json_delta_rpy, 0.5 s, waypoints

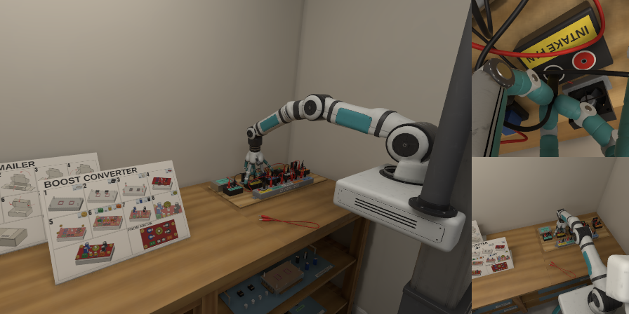R 798 -56 74, 6 -13 -99, 99 9 5, 4, tips 0 -10 132, 105 -34 136, 6 10 134, -6 6 132, -106 -34 135. Base. Camera -201 865 570, 76 -59 -28, -61 -79 4

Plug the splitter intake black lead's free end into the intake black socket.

{"arm": {"position": {"x": -1.2, "y": 0.3, "z": -18.4}, "rotation": {"roll": 0.0, "pitch": 0.1, "yaw": 0.0}, "grip": 0.00, "thumb": {"thumb_x": 0.0, "thumb_y": 12.0, "thumb_z": -10.0}, "index": {"index_x": -8.5, "index_y": 2.8, "index_z": 6.0}, "middle": {"middle_x": -9.0, "middle_y": -13.0, "middle_z": -12.0}, "ring": {"ring_x": 8.0, "ring_y": -9.0, "ring_z": -10.0}, "little": {"little_x": 12.8, "little_y": 3.9, "little_z": 8.2}}, "base": {"forward": 0.0, "left": 0.1, "turn_left": 0.0}}
